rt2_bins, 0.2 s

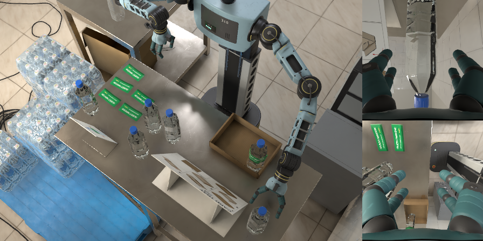R 314 -172 343, 0 0 -100, -100 -1 0, 56, tips 19 -36 131, 19 36 131, -19 36 131, -19 -36 131. L 620 593 180, 78 6 -63, -8 100 0, 102, tips 19 59 131, 19 -59 131, -19 -59 131, -19 59 131. Base. Camera 1155 663 1840, -35 -32 -88, -60 80 -5

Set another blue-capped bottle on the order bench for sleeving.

0 128 128 128 128 128 128 127 128 128 128 128 128 128 128 128 128 128 128 128 144 129 122 128 128 128 23 128 128 128 128 128 128 128 128 128 128 128 128 128 128 128
